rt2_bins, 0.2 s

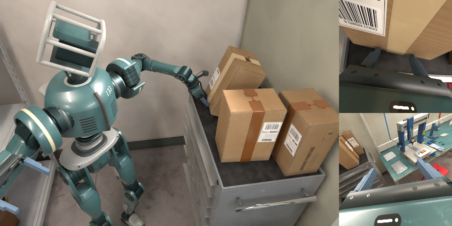R 292 -359 355, 88 34 -34, 37 -93 4, 110. L 273 573 68, 46 37 -81, 65 -76 2, 77. Camera 813 -432 938, -47 59 -65, 79 62 -1

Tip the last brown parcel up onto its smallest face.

0 128 128 128 128 128 128 0 128 128 132 133 122 128 77
